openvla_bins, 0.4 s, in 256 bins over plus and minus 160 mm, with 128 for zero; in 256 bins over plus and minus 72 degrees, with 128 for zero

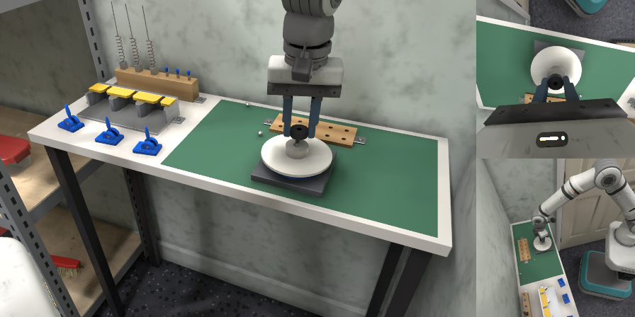R 104 -50 636, 2 80 60, -99 -7 12, 30. Camera 1192, -2 -80 -60

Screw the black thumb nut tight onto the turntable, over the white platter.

128 129 129 128 127 127 42
